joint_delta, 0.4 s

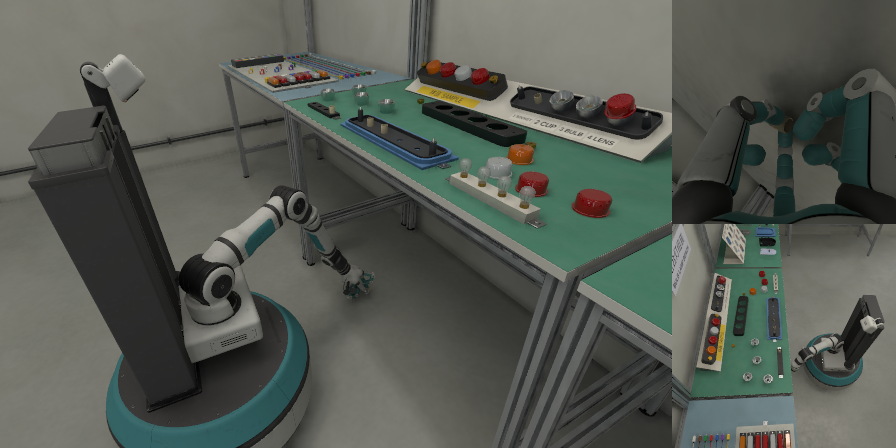R joints -32 72 83 -87 26 24, 666 245 21, 53 -18 -83, 6 98 -17, 22, tips 0 -13 141, 26 -8 109, 16 22 108, -9 15 149, -26 -8 108. Torso joints 41. Base. Camera 109 -882 1167, 31 79 -53, 92 -39 -6

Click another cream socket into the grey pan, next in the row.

R494441565530484499497t500500499i500500500m500500500r502496499l500500500
